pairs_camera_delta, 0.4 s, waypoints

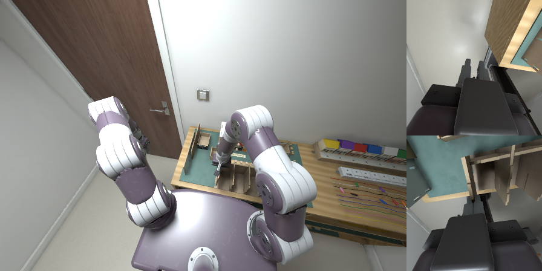R 97 193 800, -1 59 80, 98 16 -11, 5. L -370 97 863, 0 60 80, 98 17 -12, 18. Base. Camera 965, 0 -59 -81

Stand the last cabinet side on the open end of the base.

R: position x=-2 y=+33 z=+45 rotation rx=+0.0 ry=+0.7 rz=+0.4 grip=-5 | L: position x=+0 y=+0 z=-1 rotation rx=+0.6 ry=-0.5 rz=+0.5 | base forward=+0 left=+0 turn_left=+0.0
